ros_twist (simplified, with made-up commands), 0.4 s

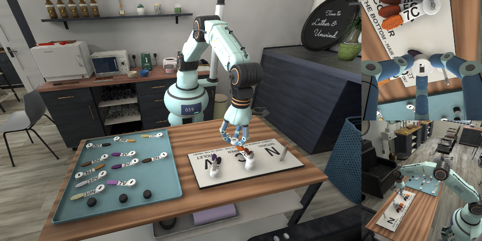R 632 20 147, 0 0 -100, 70 -71 0, 24, tips 0 -20 146, 18 10 146, -16 10 146. Base. Camera 1097 -277 567, -83 16 -53, 21 98 -3

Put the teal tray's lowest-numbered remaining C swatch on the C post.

twist: {linear: {x: 0.075, y: 0.146, z: 0.024}, angular: {x: 0.00, y: 0.01, z: 0.62}}
gripper: {position: 0.009}
thumb: {thumb_x: 0.000, thumb_y: 0.000, thumb_z: 0.000}
index: {index_x: 0.000, index_y: 0.000, index_z: 0.000}
middle: {middle_x: 0.000, middle_y: 0.000, middle_z: 0.000}
cmd_vel: {linear: {x: 0.000, y: 0.000}, angular: {z: 0.000}}
